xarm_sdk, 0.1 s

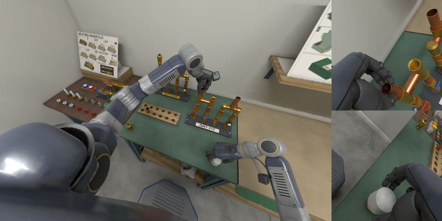R 348 -152 855, 0 0 -100, -13 99 0, 55, tips 15 12 125, 24 82 126, 7 82 125, -10 40 66, -22 39 60. L 592 20 1061, 2 -2 -100, -87 50 -3, 14, tips 15 -32 124, 24 -61 125, 6 -61 125, -10 -43 56, -22 -42 51. Base. Head 22 51. Camera 105 28 1445, 59 24 -77, 37 -93 0
right.set_servo_cartesian([348.4, -151.5, 855.5, 179.7, 0.1, -172.4])
right.set_gripper_position(487)
right.move_thumb(15.2, 11.6, 124.8)
right.move_index(24.3, 81.6, 125.6)
right.move_middle(6.8, 81.7, 125.5)
right.move_ring(-10.0, 40.2, 66.0)
right.move_little(-21.7, 38.9, 59.5)
left.set_servo_cartesian([592.0, 19.5, 1061.2, -178.3, -0.3, -120.0])
left.set_gripper_position(121)
left.move_thumb(15.1, -32.3, 124.0)
left.move_index(23.7, -61.3, 125.0)
left.move_middle(6.0, -60.6, 124.9)
left.move_ring(-10.4, -42.7, 56.0)
left.move_little(-21.9, -41.6, 50.6)
base.move(0.0, 0.0, 0.0)
head.move(21.8, 50.7)

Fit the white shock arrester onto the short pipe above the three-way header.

right.set_servo_cartesian([348.3, -151.5, 855.7, 179.7, 0.1, -172.4])
right.set_gripper_position(479)
right.move_thumb(15.3, 13.5, 124.8)
right.move_index(23.7, 79.2, 125.6)
right.move_middle(6.3, 79.3, 125.5)
right.move_ring(-10.1, 40.2, 65.7)
right.move_little(-21.5, 38.8, 59.6)
left.set_servo_cartesian([592.0, 19.6, 1060.9, -178.3, -0.3, -120.0])
left.set_gripper_position(3)
left.move_thumb(16.7, -46.4, 119.8)
left.move_index(22.4, -53.2, 122.4)
left.move_middle(5.9, -53.7, 122.0)
left.move_ring(-10.7, -42.9, 55.8)
left.move_little(-21.1, -40.9, 51.2)
base.move(0.0, 0.1, 0.0)
